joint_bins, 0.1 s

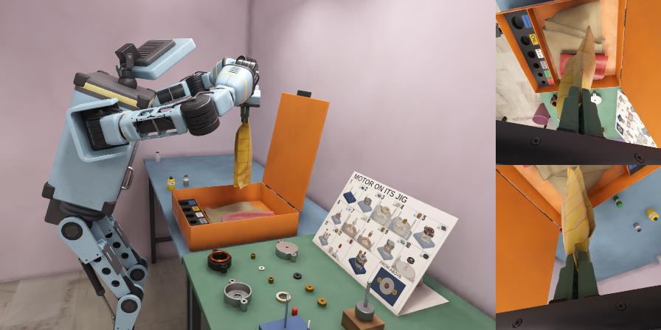R joints 122 31 -73 86 109 -87 -19, 524 -74 434, 9 46 -89, -98 18 -1, 3. L joints 129 13 -83 64 114 -97 -44, 539 24 438, -4 -27 -96, 98 -18 1, 3. Torso joints 462. Base. Camera 291 -1416 642, 18 94 -28, 98 -17 5

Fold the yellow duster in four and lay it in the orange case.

128 128 128 128 128 128 128 5 128 128 128 128 128 128 128 0 128 128 128 128
